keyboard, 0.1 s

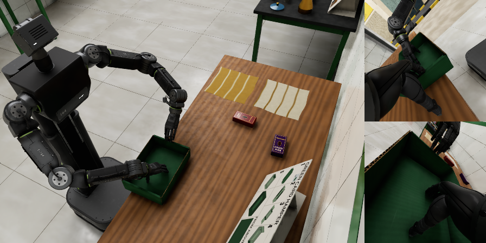R -215 1260 764, 1 100 -1, 74 0 67, 81, tips 13 -10 103, 18 90 104, 3 90 105, -10 90 102, -24 88 85. L -137 1189 971, 2 100 1, 42 -2 91, 81, tips 12 11 103, 18 -89 104, 3 -90 104, -11 -90 102, -24 -88 86. Base. Camera 2075, -5 75 66, 100 7 0

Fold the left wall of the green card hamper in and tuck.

-
